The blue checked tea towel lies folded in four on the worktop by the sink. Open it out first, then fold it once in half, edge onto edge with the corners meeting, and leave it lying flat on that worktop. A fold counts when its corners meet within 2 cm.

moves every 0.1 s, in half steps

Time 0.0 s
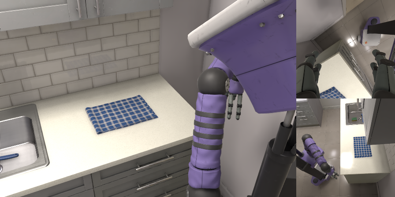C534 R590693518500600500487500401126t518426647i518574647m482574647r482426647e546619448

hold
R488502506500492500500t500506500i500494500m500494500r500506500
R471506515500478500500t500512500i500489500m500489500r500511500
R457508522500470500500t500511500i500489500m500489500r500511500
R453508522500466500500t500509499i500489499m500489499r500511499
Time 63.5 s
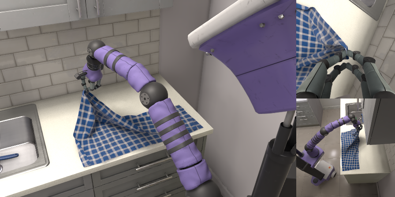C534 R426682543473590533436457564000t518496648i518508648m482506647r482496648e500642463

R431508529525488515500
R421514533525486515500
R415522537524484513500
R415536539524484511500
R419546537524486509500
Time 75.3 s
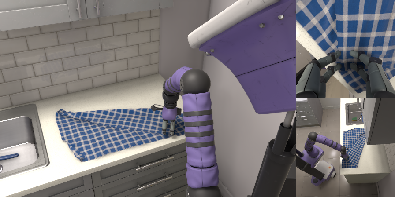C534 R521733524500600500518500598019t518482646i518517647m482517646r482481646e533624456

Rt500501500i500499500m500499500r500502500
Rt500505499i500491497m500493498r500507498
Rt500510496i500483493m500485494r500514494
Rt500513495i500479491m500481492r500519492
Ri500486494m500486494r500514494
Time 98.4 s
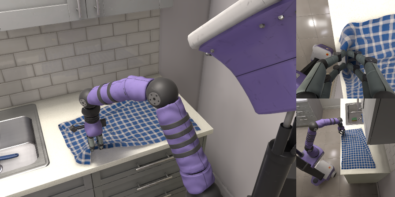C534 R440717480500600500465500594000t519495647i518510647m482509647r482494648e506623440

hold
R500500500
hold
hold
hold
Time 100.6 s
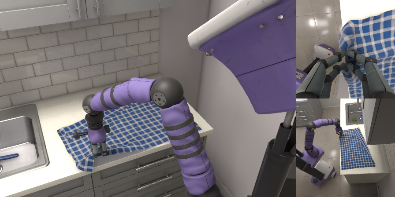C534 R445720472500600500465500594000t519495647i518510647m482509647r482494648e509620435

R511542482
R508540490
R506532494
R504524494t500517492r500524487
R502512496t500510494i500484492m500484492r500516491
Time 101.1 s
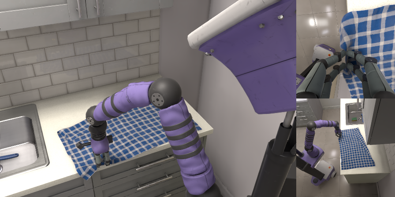C534 R447730468500600500465500594000t519495647i518510647m482509647r482494648e507621436

Rt500497498i500497497m500498497r500501496
Rt500488499i500507499m500507499r500490498
R500500500t500487500i500509500m500509500r500488499
Ri500510501m500510500r500488500
Rt500496500i500505501m500505501r500494501
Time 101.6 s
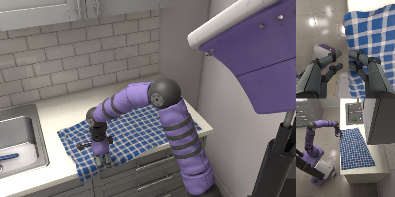C534 R447731468500600500465500594019t519482647i518517646m482517646r482483646e507621436

Ri500501500
Rt500501500
Rm500499500r500501500
hold
hold
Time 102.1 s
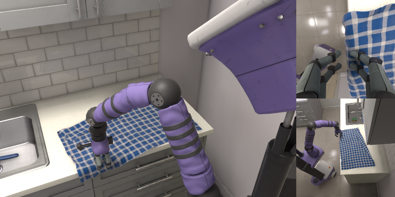C534 R447731468500600500465500594020t519482647i518518647m482518647r482482647e507621436

hold
hold
hold
R498480502t500496500i500504500m500504500r500496500
R496460508t500490500i500510500m500510500r500490500
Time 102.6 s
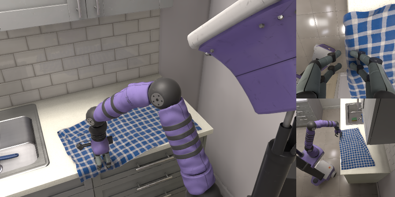C534 R447729468500600500465500594021t519481647i518519646m482519647r482481647e508620435

R489448520t500489500i500511500m500511500r500489500
R477444535
R468448551
R462456563r500498500
R460468567e474530545
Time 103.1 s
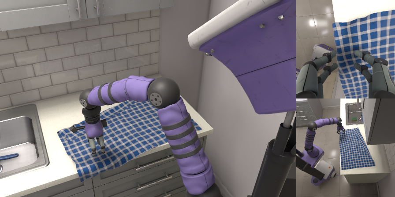C534 R440715479500600500465500594043t519470647i518529647m482529647r482471647e506623439

R460478563
R468484553
R475488539
R487492520
hold
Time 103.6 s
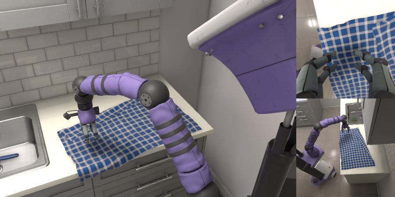C534 R432711492500600500465500594043t519470647i518530647m482530647r482470647e500630447

hold
hold
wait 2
R500500500
Re498492504
Re498484506
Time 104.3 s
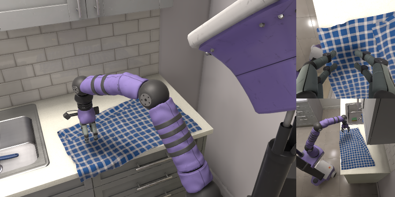C534 R432711492500600500465500594043t519470647i518530647m482530647r482470647e500629447

R500502500e496478506
Re494474506
Re494472506
R502500500e494470506
Re492470506
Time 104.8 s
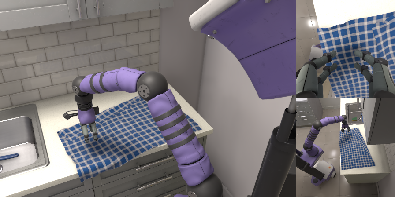C534 R432711492500600500465500594043t519470647i518530647m482530647r482470647e498622449

Re492470508
Re492472508
R500498500e494476506
Re494480506
R500498500e496484504
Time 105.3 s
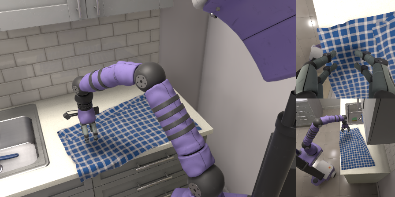C534 R432711492500600500465500594043t519470647i518530647m482530647r482470647e496615451

Re498490502
hold
hold
hold
hold
R486502513500492500500t500505500i500495500m500494500r500505500
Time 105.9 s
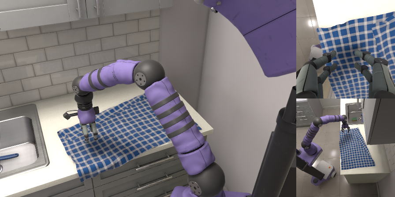C534 R432711492500600500465500594043t519470647i518530647m482530647r482470647e496614451

R471508529500486500500
R456516544498480500500t500505500i500495500r500505500
R446518550500474500500t500504499i500495499m500494498r500506499
R442524554500472502500t500501500i500499500m500499500r500502500
R440528556500472502500m500501500
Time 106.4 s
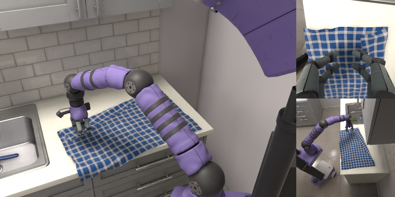C534 R420715504500600499447501584030t519477646i518523646m482522646r482477646e486629460

R444532554500474500500
R450534546502476500500r500499500
R461530533502480502500
R475524523502486502500
R488512512502492502500
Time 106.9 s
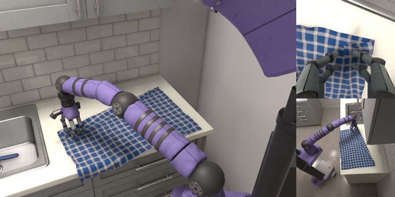C534 R408724515500600499430500572032t519476647i518524646m482524647r482476647e475655466

R496502504
hold
hold
R500514500
R500526502500502500500
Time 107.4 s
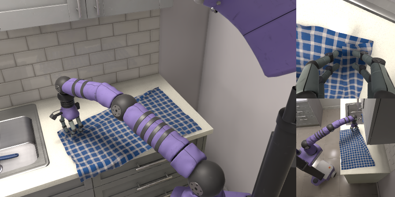C534 R407726515499600500429500571032t519476647i518524646m482524647r482476647e474656466

R498532502
R498530500
R500524500
R500516500
R500508500
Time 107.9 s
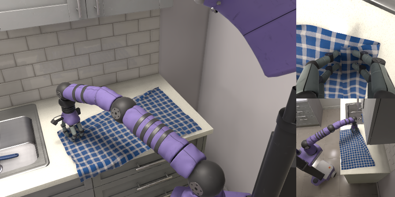C534 R407733515500600500430500571032t519476647i518524646m482524647r482476647e474659466

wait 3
R500502500
R500504500
R500506500
hold
Ri500501501
Rt500503500i500498501m500498501r500503500
R502506498t500505500i500496500m500496500r500505500
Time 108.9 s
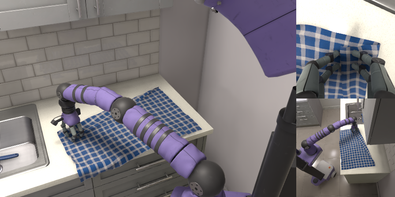C534 R407733516499600500430499571029t519478647i518523646m482523647r482477646e474659466

Rt500505500i500496500m500496500
R502508498498500498500t500505500i500495500m500495500r500505500
Rt500505500m500496500r500505500
Ri500496500m500496500r500505500
R502506500t500503499m500497499r500503499
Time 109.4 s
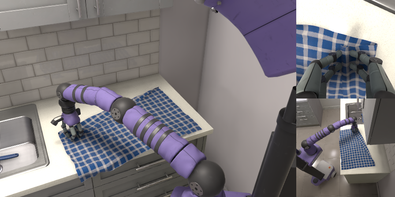C534 R407733515499600500430500571017t519484647i518517646m482517646r482484647e473660466

Rt500508497i500489497m500489497r500511496
Rt500513495i500483494m500483494r500517493
Rr500515494
R500504498t500505498i500493497m500492497r500508497
Rt500502500i500497499m500497499r500504499
R500504500t500500501i500499500m500499500r500502500
R500506500t500499501i500501501m500501501r500500501
Ri500502502m500502502r500500501
Rt500498501r500499501
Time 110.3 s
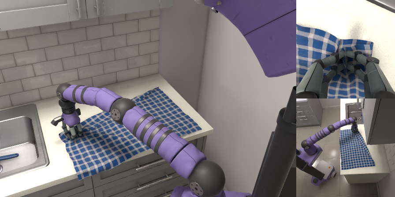C534 R407734516500600500430500571002t519491645i518509644m482509644r482490645e473661466

Ri500503502m500503502
Rr500498501
hold
R500500500t500498501i500504502
R500496500m500504502r500498501
R500494500
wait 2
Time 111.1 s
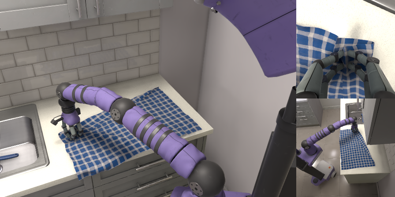C534 R407733516500600500430500571007t519489646i518512646m482513646r482488646e473660466

Rt500501499i500499499m500498499r500502499
Rt500505498i500492497m500492497r500508497
Rt500510496i500486494m500485494r500514494
Rt500512495i500483492m500483492r500517492
hold
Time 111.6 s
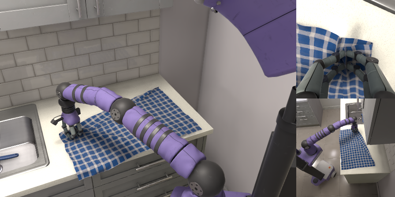C534 R407733516500600500430500571000t519493645i518509645m482508645r482492644e473660466

hold
hold
R498486504502500500500
R496472508504500502500
R492458512504500506500
R493450516506500508500
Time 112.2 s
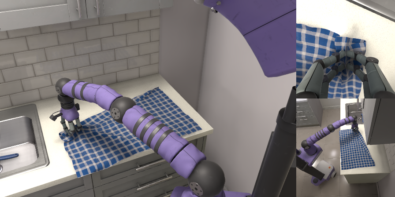C534 R406726518497600502430496571000t519493645i518509645m482508645r482492644e473659466

R493452516506500508500
R492460512506500506500
R494478508
hold
hold
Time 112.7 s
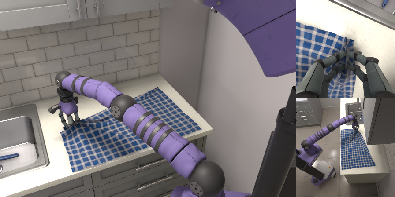C534 R404719520494600506430492571000t519493645i518509645m482509645r482492644e474657465

hold
R504512496498500498500
R508524492496500496500
R510534488494500494500
R511538486494500494500
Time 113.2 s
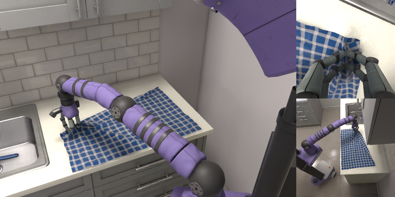C534 R406725518497600502430496571000t519493645i518509645m482508645r482492644e474658466

R510534488496498494500
R508522492498500496500r500515493
R504512496498500498500t500505498i500490496m500491496r500509496
Rt500495501i500501500m500502500r500498500
Rt500489502i500509502m500510502r500490502
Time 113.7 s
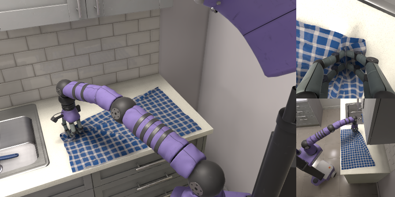C534 R407729517500600500430500571002t519491645i518509645m482510645r482491645e473659466

Rt500488502i500511502m500511502r500489502
Ri500509502r500490502
Rr500496501
Ri500501500m500501500
hold
Rt500501500
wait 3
R496498488
